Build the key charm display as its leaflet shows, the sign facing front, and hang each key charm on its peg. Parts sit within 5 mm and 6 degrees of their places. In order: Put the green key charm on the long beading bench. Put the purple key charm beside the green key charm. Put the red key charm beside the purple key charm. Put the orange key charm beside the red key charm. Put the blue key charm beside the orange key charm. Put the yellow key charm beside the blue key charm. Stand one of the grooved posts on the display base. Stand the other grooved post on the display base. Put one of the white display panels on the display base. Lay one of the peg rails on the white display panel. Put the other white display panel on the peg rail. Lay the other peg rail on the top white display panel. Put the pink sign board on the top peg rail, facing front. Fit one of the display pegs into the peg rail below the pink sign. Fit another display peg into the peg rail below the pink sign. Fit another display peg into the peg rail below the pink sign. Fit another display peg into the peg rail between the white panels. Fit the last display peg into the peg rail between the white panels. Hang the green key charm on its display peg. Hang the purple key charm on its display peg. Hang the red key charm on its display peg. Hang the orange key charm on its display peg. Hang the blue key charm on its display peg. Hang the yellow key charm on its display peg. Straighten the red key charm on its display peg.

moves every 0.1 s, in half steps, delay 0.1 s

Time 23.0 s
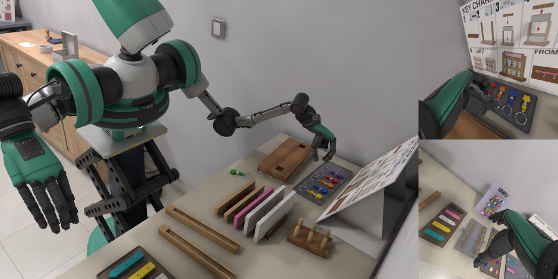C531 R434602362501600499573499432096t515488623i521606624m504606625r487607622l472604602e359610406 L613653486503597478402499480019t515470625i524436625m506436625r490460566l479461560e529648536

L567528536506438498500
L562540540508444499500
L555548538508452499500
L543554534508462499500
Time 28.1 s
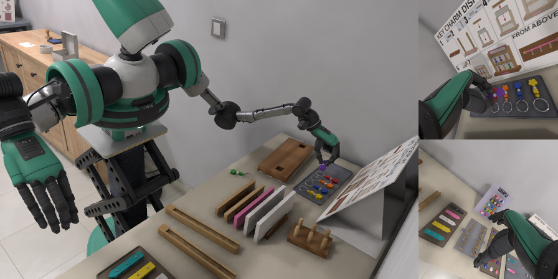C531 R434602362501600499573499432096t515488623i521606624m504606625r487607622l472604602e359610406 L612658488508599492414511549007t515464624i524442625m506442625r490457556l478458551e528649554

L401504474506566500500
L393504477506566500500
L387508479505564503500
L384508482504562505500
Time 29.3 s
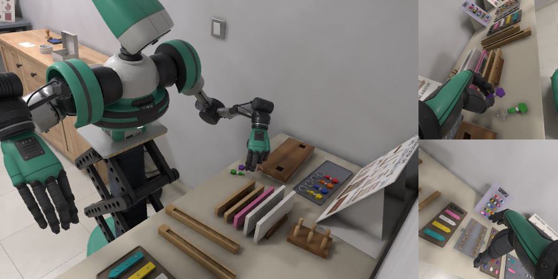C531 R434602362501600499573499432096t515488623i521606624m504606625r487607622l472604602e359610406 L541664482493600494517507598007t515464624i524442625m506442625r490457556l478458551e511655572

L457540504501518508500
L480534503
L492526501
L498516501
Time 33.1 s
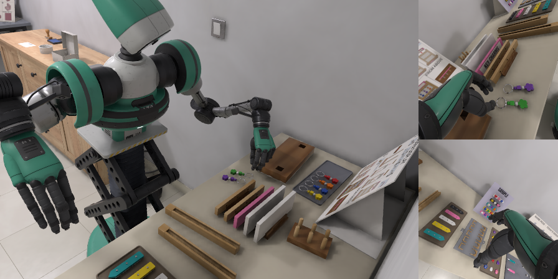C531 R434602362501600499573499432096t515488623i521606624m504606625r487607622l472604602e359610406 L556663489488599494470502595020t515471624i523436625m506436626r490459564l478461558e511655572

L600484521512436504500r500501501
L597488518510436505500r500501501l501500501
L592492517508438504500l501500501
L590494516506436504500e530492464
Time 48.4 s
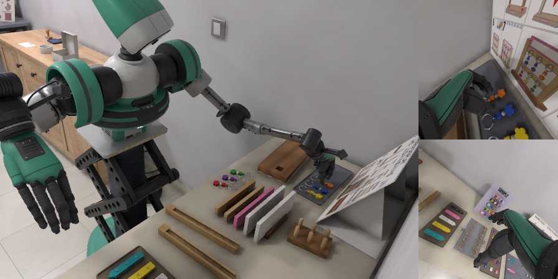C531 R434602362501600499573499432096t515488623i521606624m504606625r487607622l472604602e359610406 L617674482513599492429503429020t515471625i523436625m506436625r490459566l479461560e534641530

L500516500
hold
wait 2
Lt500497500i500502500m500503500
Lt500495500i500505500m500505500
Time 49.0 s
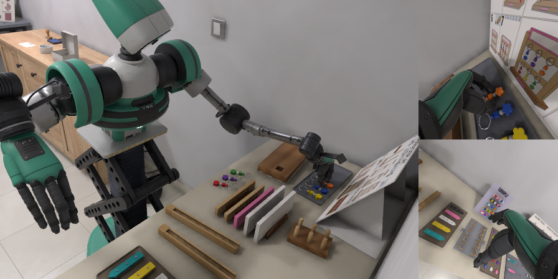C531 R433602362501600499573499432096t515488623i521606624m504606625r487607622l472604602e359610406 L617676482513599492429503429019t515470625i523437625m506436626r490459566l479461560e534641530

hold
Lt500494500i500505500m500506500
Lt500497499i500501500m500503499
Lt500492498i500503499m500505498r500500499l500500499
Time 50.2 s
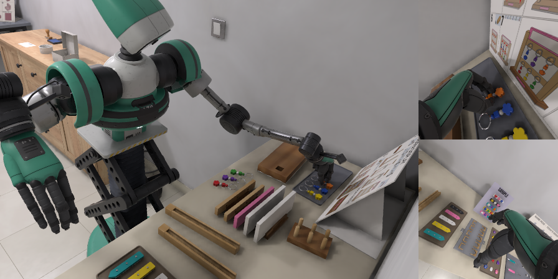C531 R434602362501600499573499432096t515488623i521606624m504606625r487607622l472604602e359610406 L617676482513599492429503429007t515463624i524442625m506442625r490460559l479460554e534641530

L496476501501506502500
L487462500500516500500e506500525
L477454499501526502500r499499498l500499498
L464446499501538504500
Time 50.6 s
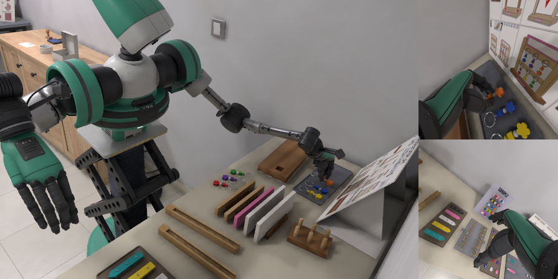C531 R434602362501600499573499432096t515488623i521606624m504606625r487607622l472604602e359610406 L614669482511599492422503437007t515464624i524442625m506442625r490459557l479459552e535641534

L455440498499548504500
L448438496499556504500
L443440494502560506500
L440446491504562505500
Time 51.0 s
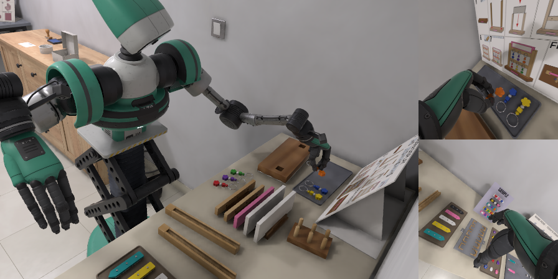C531 R434602362501600499573499432096t515488623i521606624m504606625r487607622l472604602e359610406 L604657481505599489405502469007t515464624i524442625m506442625r490458556l478458551e534643545

L437454488504564505500
L433464483503564503500e500496544
L430472479503564503500
L427480476503564503500
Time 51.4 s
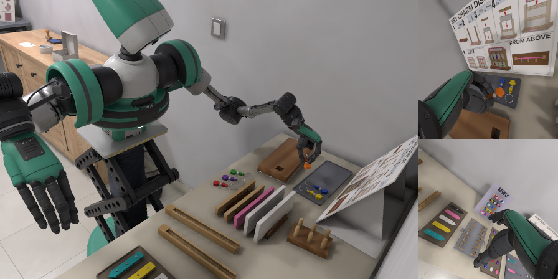C531 R434602362501600500573499432096t515488623i521606624m504606625r487607622l472604602e359610406 L590649478500600491401501513007t515464624i524442625m506442625r490458556l478458551e534643554

L424484475503564501500
L420488476503562501500
L417494479503562501500
L411500481503564501500
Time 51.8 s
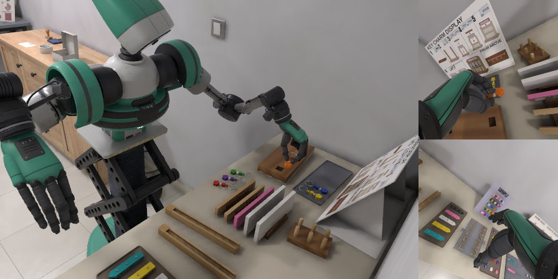C531 R434602362501600499573499432096t515488623i521606624m504606625r487607622l472604602e359610406 L574647473497600495416500554007t515464624i524442625m506442625r490458556l478458551e532643559

L408506483503564501500
L404510486501564502500
L403512486501562502500
L401518487499562503500
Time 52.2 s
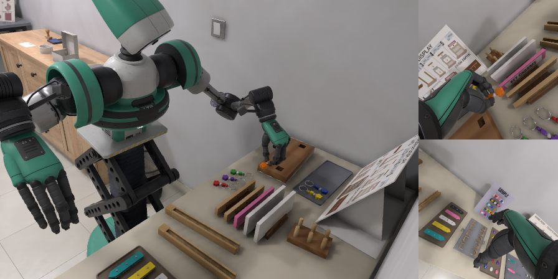C531 R434602362501600499573499432096t515488623i521606624m504606625r487607622l472604602e359610406 L555649470496600498447500585007t515464624i524442625m506442625r490458556l478458551e530644564

L400524485497562505500
L400532485496564506500
L400538485494564508500
L403546486494560508500
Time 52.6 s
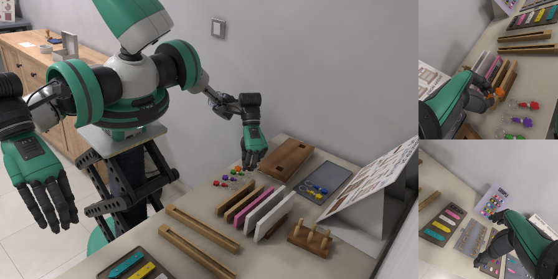C531 R434602362501600499573499432096t515488623i521606624m504606625r487607622l472604602e359610406 L534655468493600498488501599007t515464624i524442625m506442625r490458556l478458551e526646566

L407550487494556508500
L422554488494546506500
L441556493494536506500
L463554496496524506500
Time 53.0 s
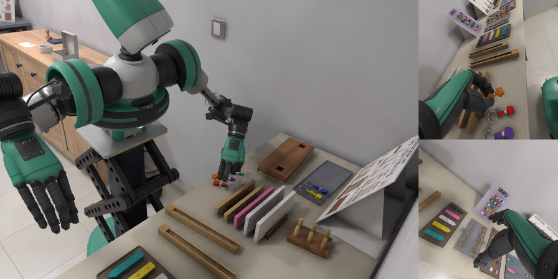C531 R434602362501600499573499432096t515488623i521606624m504606625r487607622l472604602e359610406 L518665465489599498521505598007t515464624i524442625m506442625r490458556l478458551e522650567

L480544496499514503500
L491532499t501488496i498508497m500504498r500499500
L497520499
L500510500
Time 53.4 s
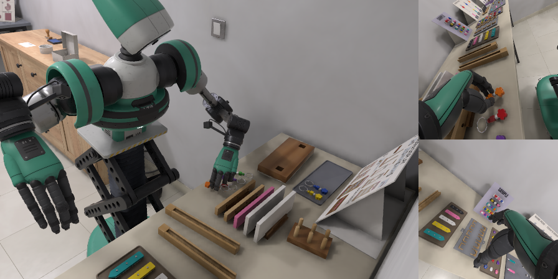C531 R434602362501600499573499432096t515488623i521606624m504606625r487607622l472604602e359610406 L515672465488599498527505596007t515464624i523442625m506442625r490458556l478458551e520651568

hold
hold
hold
L499504503496498501500
L499508503494496500500
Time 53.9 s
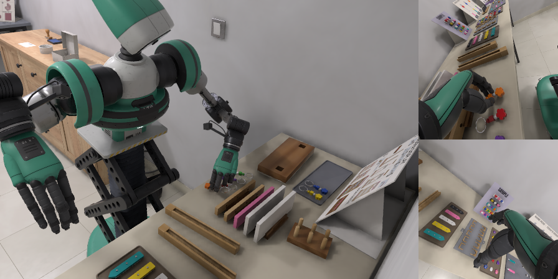C531 R434602362501600499573499432096t515488623i521606624m504606625r487607622l472604602e359610406 L515673465487599497527506596007t515464624i523442625m506442625r490457556l478458551e520651569

L499514503494496500500
L499516503496498499500
L498514501497498499500
L500510500
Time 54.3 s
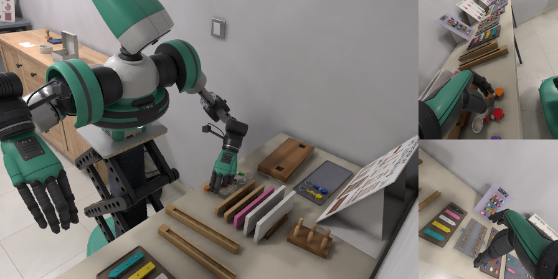C531 R434602362501600499573499432096t515488623i521606624m504606625r487607622l472604602e359610406 L515676465488599493525509596007t515464624i523442625m506442625r490457556l478458551e517651571

hold
hold
hold
Lt501494498i500504498m500502499
Lt500501500i500501500m500501500
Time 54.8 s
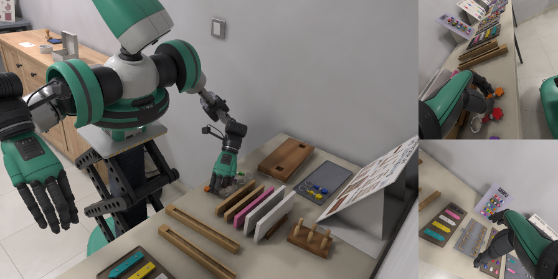C531 R434602362501600499573499432096t515488623i521606624m504606625r487607622l472604602e359610406 L515677465488599493524510596007t515464624i523442625m506441625r490457556l478458551e517651572

Li500499500m500499500
Lt500501500i499498500m500498500
Lt500501500i500497500m500497500
Lt500503500i500497500m500497500
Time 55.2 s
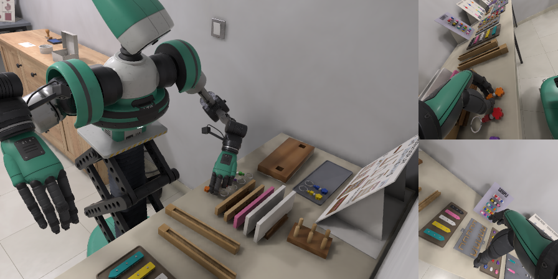C531 R434602362501600499573499432096t515488623i521606624m504606625r487607622l472604602e359610406 L515677465488599493524510596011t515466624i523439625m506439625r490457556l478458551e517651572

hold
Lt500503500i500498500m500498500r500500503l500501504
hold
Lr500500503
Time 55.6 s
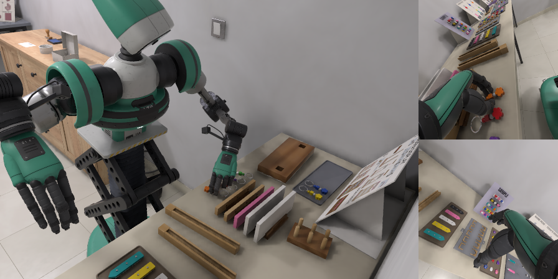C531 R434602362501600499573499432096t515488623i521606624m504606625r487607622l472604602e359610406 L515677465488599493524510596017t515469624i523437625m506437625r490458558l478459554e517651572

L500496500r500501502
L500492500l501501500
L503484501r500500502l501500501
L505474503500498500500t500501500r500500502l501501503
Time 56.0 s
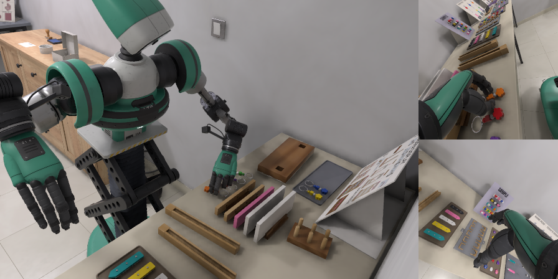C531 R434602362501600499573499432096t515488623i521606624m504606625r487607622l472604602e359610406 L515675465488599493524510596018t515469624i523437625m506436625r490458561l478460555e518651571

L514464504502490499500i501500500l501501503
L528458507504480501500r500500502l500501503
L548456511506466500500r500500502e507494502
L567456517508454497500i500499500r500500502l500500502
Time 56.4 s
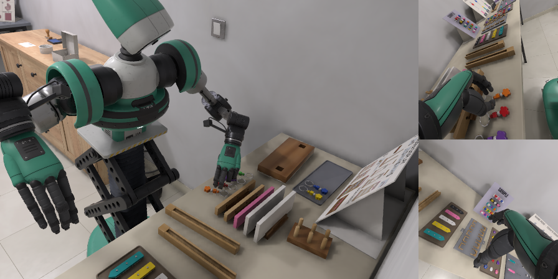C531 R434602362501600499573499432096t515488623i521606624m504606625r487607622l472604602e359610406 L521667467489599494512507599018t514470624i524437625m506436625r490458563l478461558e520649571

L581458521509446497500
L590460522509440497500r500501501
L594466521510436499500r500501501
L596470521508434499500
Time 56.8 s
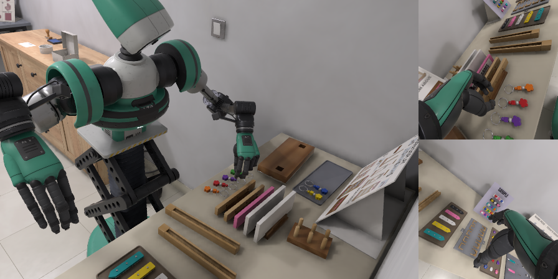C531 R434602362501600499573499432096t515488623i521606624m504606625r487607622l472604602e359610406 L538660471492600497471501596019t515470624i524436625m506436625r490459565l479461560e522647572

L595474519506436500500r500501501
L593480519506436500500
L591484518504434501500
L590486516502434499500
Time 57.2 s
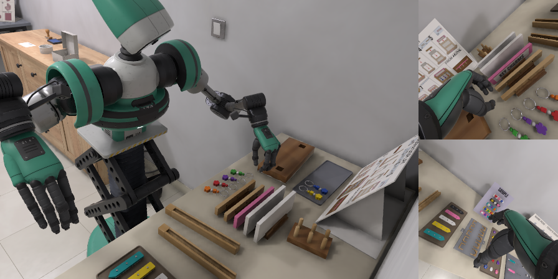C531 R434602362501600499573499432096t515488623i521606624m504606625r487607622l472604602e359610406 L557655475492600497432497573019t515470624i524436625m506436625r490460566l479461560e526646568

L587490515502434499500
L585492514500434500500
L580494513500434500500
L576498512499434498500
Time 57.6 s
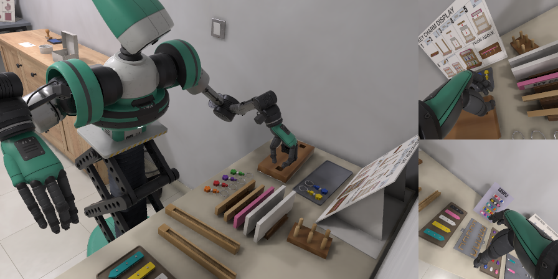C531 R434602362501600499573499432096t515488623i521606624m504606625r487607622l472604602e359610406 L575653478493599493407496535019t515470624i524436625m506436625r490460566l479461560e529646560

L572502512499434496500
L568504509497434497500
L567508505496436495500
L566514497498436494500
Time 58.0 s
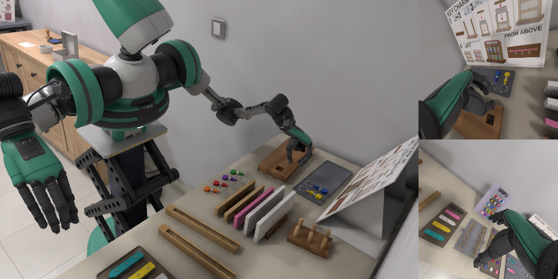C531 R434602362501600499573499432096t515488623i521606624m504606625r487607622l472604602e359610406 L589654480498599488401497490019t515470624i524436625m506436625r490460566l479461560e531646551

L564522489497436492500
L561530481499436490500
L556536479499440490500
L550542479499448490500
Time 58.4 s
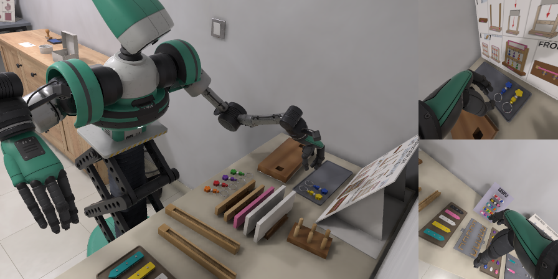C531 R434602362501600499573499432096t515488623i521606624m504606625r487607622l472604602e359610406 L602659477508599488414501449019t515470624i524436625m506436625r490460566l479461560e533644537

L539544485499458492500
L528544489500470494500
L516534492501482496500
L507526496
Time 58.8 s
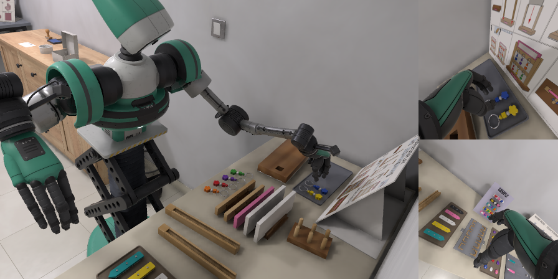C531 R434602362501600499573499432096t515488623i521606624m504606625r487607622l472604602e359610406 L609667474514598490428503430019t515470624i524436625m506436625r490460566l479461560e533642528

L499516498
hold
hold
L500500500
hold
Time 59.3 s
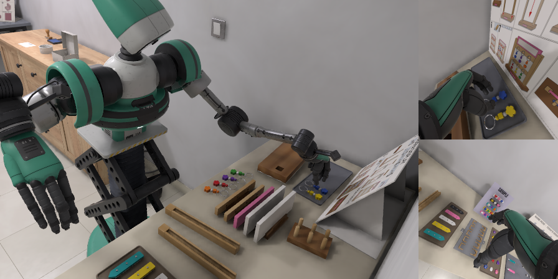C531 R434602362501600499573499432096t515488623i521606624m504606625r487607622l472604602e359610406 L609669474515598490429504430019t515470624i524436625m506436625r490460566l479461560e532643527

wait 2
L501506502501498502500
L501514502503498503500
L502524499504498505500
L502530499
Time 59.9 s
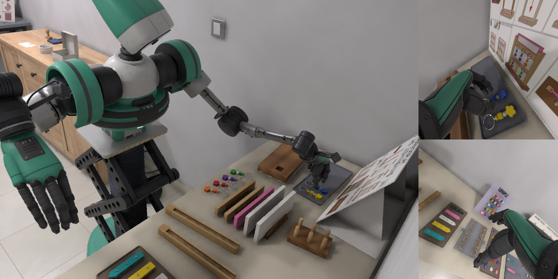C531 R434602362501600499573499432096t515488623i521606624m504606625r487607622l472604602e359610406 L609672474513599492429503429019t515470624i524436625m506436625r490460566l479461560e532642526

L500526500
L500516500
hold
hold
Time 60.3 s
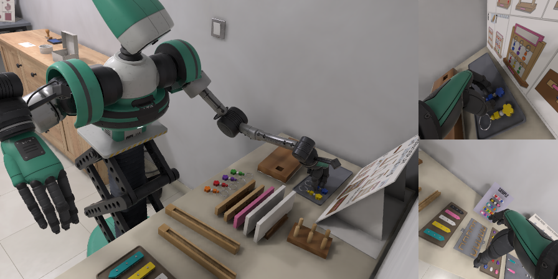C531 R434602362501600499573499432096t515488623i521606624m504606625r487607622l472604602e359610406 L609676474512599492429503429019t515470624i524436625m506436625r490460566l479461560e531643526

hold
Lt500497500i500504500m500504500
hold
Lt500497500i500504500m500504500
Lt500497500i500504500m500504500
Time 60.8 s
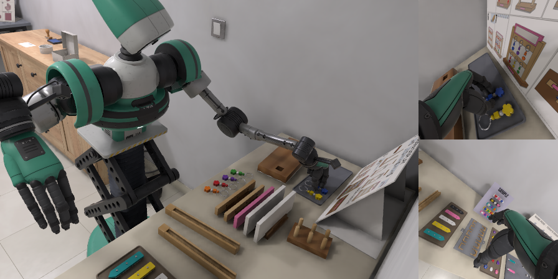C531 R434602362501600499573499432096t515488623i521606624m504606625r487607622l472604602e359610406 L609676474512599492429503429012t515467624i524439625m506440625r490460566l479461560e531643526

Li500504500
Lt500497500
Lt501498499i500501499
Lt501493498i499503499m500503498r500499498l500500498
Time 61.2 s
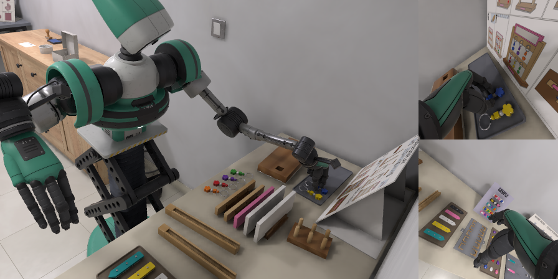C531 R434602362501600499573499432096t515488623i521606624m504606625r487607622l472604602e359610406 L609676474512599492429503429009t515466624i524442625m506442625r490460566l479461560e531643526

Lt501488496i499505498m500506497r500500497l501500497
Lt501488496r500500497
Lt501488496i499506498m500506498r500500497l501499497
Lr500500497
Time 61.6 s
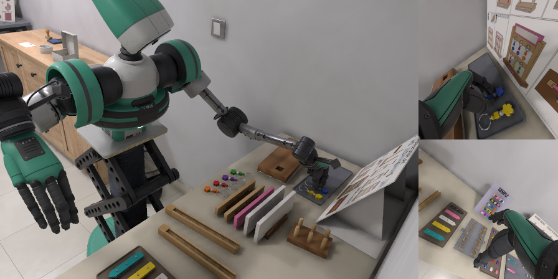C531 R434602362501600499573499432096t515488623i521606624m504606625r487607622l472604602e359610406 L609676474512599492429503429007t515464623i524442625m506443625r490460563l479461557e531643526

Lm500506497r500500497l500500498
L498496501r500500497l500500498
L498488501500502500500
L496480501500504500500r500499497l500499498
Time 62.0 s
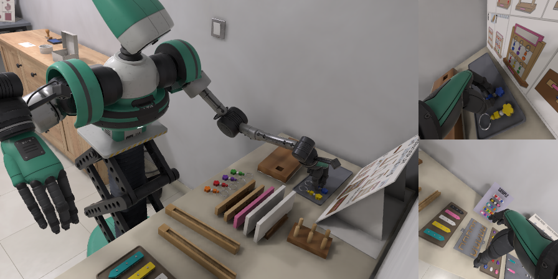C531 R434602362501600499573499432096t515488623i521606624m504606625r487607622l472604602e359610406 L609675474512599492429503429007t515465623i524443625m507443625r490460559l479460554e531643526

L491470499500510500500
L482458496501520502500e508500525
L472446493501532502500r500499499l500499498
L460436488501544502500
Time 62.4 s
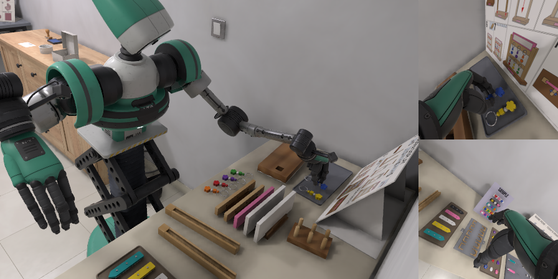C531 R434602362501600500573499432096t515488623i521606624m504606625r487607622l472604602e359610406 L606667473511599491420503439007t515465623i524443625m507443625r490459557l478459552e533643531

L451432487501554502500
L445430487501560502500r499499499
L442434484501562502500
L438442479501562502500
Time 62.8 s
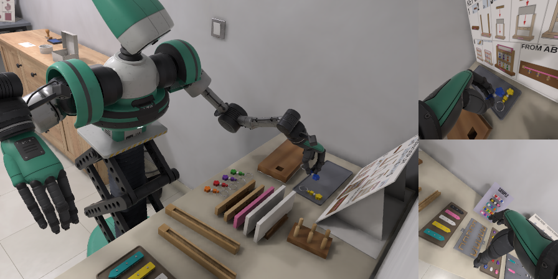C531 R434602362501600499573499432096t515488623i521606624m504606625r487607622l472604602e359610406 L595653470507599488403503475007t515465623i524443625m507443625r490458556l478459551e533644539

L433454476503562501500
L428464476504562501500e504498530
L425474472504564501500
L423480471504564499500
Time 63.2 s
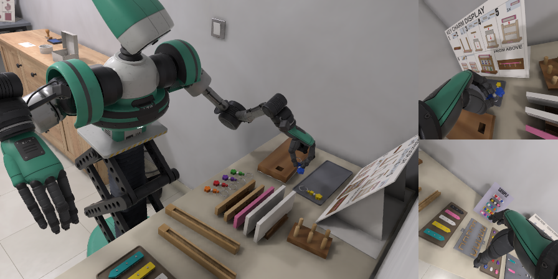C531 R434602362501600500573499432096t515488623i521606624m504606625r487607622l472604602e359610406 L580646465502599489402504519007t515465623i524443625m507443625r490458556l478459551e533644545

L421484472504564499500
L418490475504562501500
L412496477503562501500
L407504481503564501500
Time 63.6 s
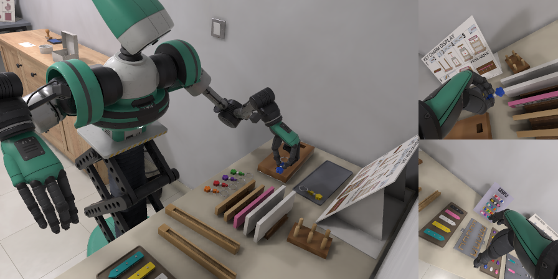C531 R434602362501600499573499432096t515488623i521606624m504606625r487607622l472604602e359610406 L563643460499600492419504559007t515465623i524443625m507443625r490458556l478459551e533645548

L404510486503564501500
L401512489503562501500
L399518490501562502500
L400526491501564502500
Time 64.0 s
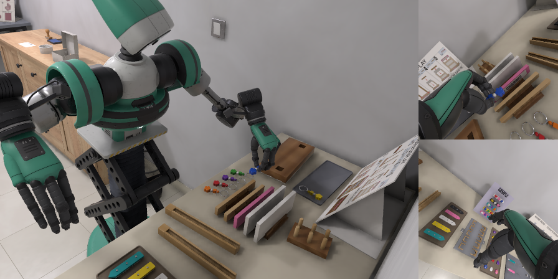C531 R434602362501600499573499432096t515488623i521606624m504606625r487607622l472604602e359610406 L543646458497600494452504588007t515465623i524443625m507443625r490458556l478459551e530647552

L400534491499564504500
L400542491498562507500
L401548493496560508500
L405554494496558508500
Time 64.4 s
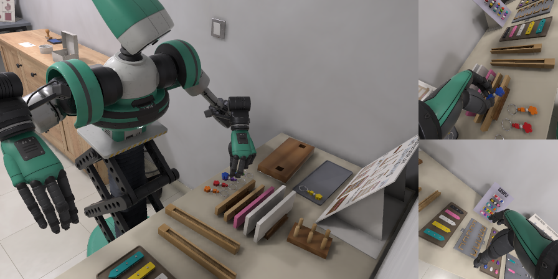C531 R434602362501600499573499432096t515488623i521606624m504606625r487607622l472604602e359610406 L523654456493600496494504600007t515465623i524443625m507443625r490458556l478459551e527650555

L417558496496552508500
L434562497496542508500
L453560497498530507500
L470552499499518504500
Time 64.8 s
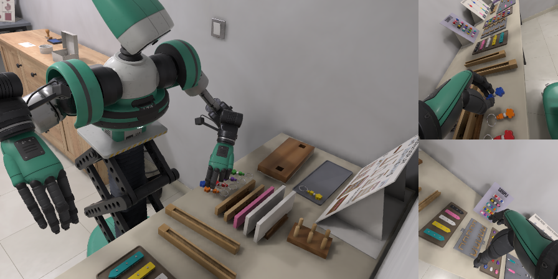C531 R434602362501600499573499432096t515488623i521606624m504606625r487607622l472604602e359610406 L509666456488599497524506597007t515465623i524443625m507443625r490458556l478459551e523653558

L485540501499510503500
L496526499
L500514500
hold
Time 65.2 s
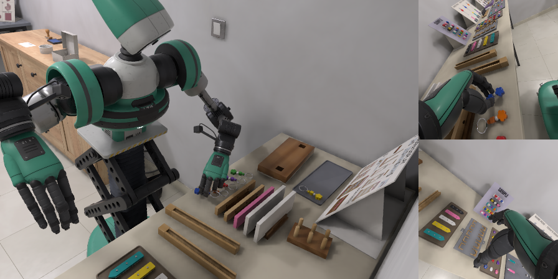C531 R434602362501600499573499432096t515488623i521606624m504606625r487607622l472604602e359610406 L507672456487599497528507596007t515465623i524443625m507443625r490458556l478459551e521653559

hold
L500500500
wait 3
L500504500497502499500
L500510500
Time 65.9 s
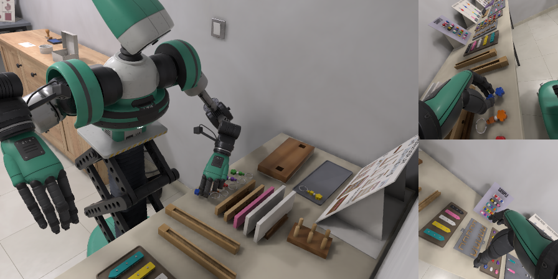C531 R434602362501600499573499432096t515488623i521606624m504606625r487607622l472604602e359610406 L507672456487599496528507596007t515465623i524443625m507443625r490458556l478459551e521654559

L499516503496504499500
L499520503496504499500
L500518500
L500510500
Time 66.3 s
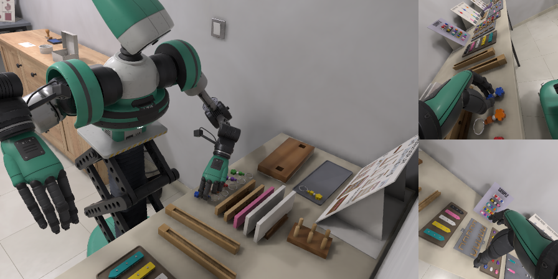C531 R434602362501600499573499432096t515488623i521606624m504606625r487607622l472604602e359610406 L507676456488599494530509595007t515465623i524443625m507443625r490458556l478459551e519654561

hold
L500500500
hold
hold
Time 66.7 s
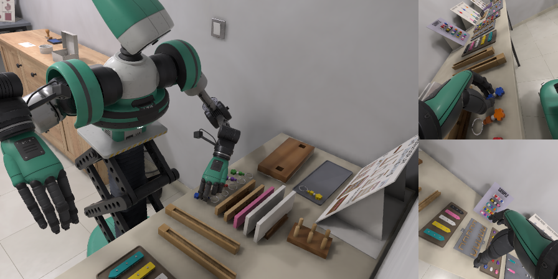C531 R434602362501600499573499432096t515488623i521606624m504606625r487607622l472604602e359610406 L507676456488599494530509595007t515464623i524443625m507443625r490458556l478459551e519654561

hold
Lt500494498i499503499m500503499
Lt499500500i500501500m500501500
Lt500501500i500499500m500499500
Lt500501500i500498500m500498500
